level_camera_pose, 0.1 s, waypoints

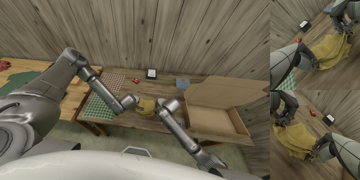R 183 663 325, 1 99 -12, -6 12 99, 0, tips 19 52 131, 28 62 136, 5 58 134, -12 54 131. L 6 664 346, -4 99 -11, -32 -11 -94, 0, tips 19 -52 131, 21 -66 136, 6 -58 133, -11 -57 132. Base. Head 9 52. Camera 735, 0 79 62, 100 0 0
R546666331501599488494512599000t500500500i500500500m500500500r500500500 L502666337496599489468489406000t500500500i500500500m500500500r500500500 B500500500 E500500

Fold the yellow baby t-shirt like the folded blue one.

R546664332501599487494513599000t503528484i493476489m500490495r500501500 L501663337495599487468487406000t503475485i501526489m500507497r500501500 B500501500 E498500
